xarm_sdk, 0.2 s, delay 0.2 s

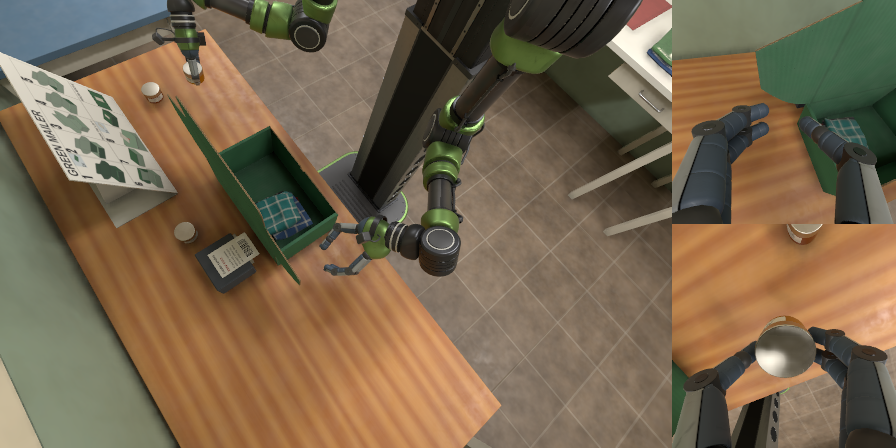R 421 -455 128, 10 -4 -99, -36 -93 0, 45, tips 0 -31 145, 12 33 146, -12 30 146. L 455 260 252, 77 -28 -57, -34 -94 0, 33, tips 0 26 145, 12 -25 147, -12 -24 147. Base. Camera 605 344 934, -28 -19 -94, -79 60 12
right.set_servo_cartesian([421.4, -455.3, 128.0, 179.8, -6.3, -21.1])
right.set_gripper_position(306)
right.move_thumb(0.0, -31.1, 144.5)
right.move_index(11.5, 32.9, 146.4)
right.move_middle(-11.5, 30.0, 146.0)
left.set_servo_cartesian([455.4, 259.9, 251.9, 179.5, -54.9, -19.8])
left.set_gripper_position(223)
left.move_thumb(0.0, 25.7, 145.5)
left.move_index(11.5, -24.9, 147.1)
left.move_middle(-11.5, -24.0, 146.8)
base.move(0.0, 0.0, 0.0)

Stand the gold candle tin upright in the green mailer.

right.set_servo_cartesian([405.6, -361.4, 161.7, 179.9, -6.3, -20.0])
right.set_gripper_position(207)
right.move_thumb(0.0, -16.9, 141.0)
right.move_index(11.5, 17.4, 143.4)
right.move_middle(-11.5, 19.8, 143.8)
left.set_servo_cartesian([455.4, 260.2, 251.9, 179.4, -55.0, -19.7])
left.set_gripper_position(224)
left.move_thumb(0.0, 25.4, 145.4)
left.move_index(11.5, -24.3, 147.1)
left.move_middle(-11.5, -23.6, 146.8)
base.move(0.1, -0.1, 0.0)
